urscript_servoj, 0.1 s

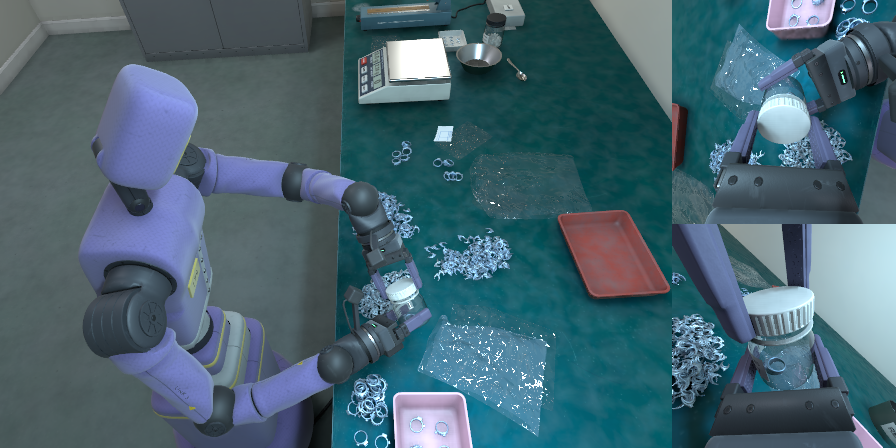R joints 25 16 -19 96 -115 21 -85, 505 -49 92, 82 57 0, 42 -61 67, 57. L joints 68 19 -46 91 59 -77 139, 479 -21 134, 38 -55 -74, -91 -6 -41, 55. Torso joints 246. Camera 434 -489 881, -8 64 -77, 100 3 -8
servoj([0.4304, 0.2723, -0.3274, 1.6710, -2.0107, 0.3628, -1.4767]) # right
rq_move(41) # right
servoj([1.1928, 0.3296, -0.8076, 1.5970, 1.0379, -1.3488, 2.4248]) # left
rq_move(47) # left
set_torso([0.246])

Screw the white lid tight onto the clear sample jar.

servoj([0.4271, 0.2696, -0.3226, 1.6769, -2.0217, 0.3696, -1.4671]) # right
rq_move(77) # right
servoj([1.2248, 0.3593, -0.8693, 1.5998, 1.0666, -1.2996, 2.0437]) # left
rq_move(84) # left
